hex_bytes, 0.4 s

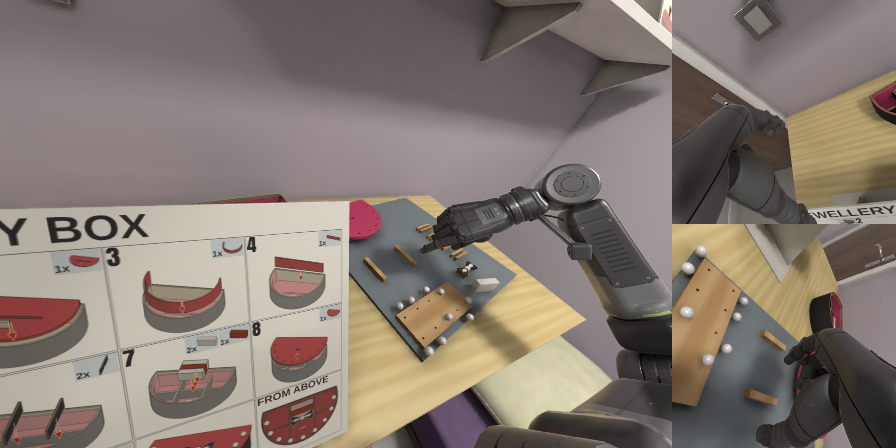R 293 286 364, -12 92 37, -95 0 -32, 52, tips 15 1 124, 15 92 126, 6 44 74, -10 40 66, -21 39 60. L -283 -18 138, 0 100 0, 60 0 -80, 96, tips 15 12 123, 23 -106 124, 6 -106 125, -10 -40 67, -21 -39 60. Base. Head -38 22. Camera 388, 12 59 80, 98 -19 0

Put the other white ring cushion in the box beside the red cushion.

A153F675484B6E7882765800800800800800800800800800800800800800800800800800800800800800000800800800800800800800800800800800800800800800800800800800800
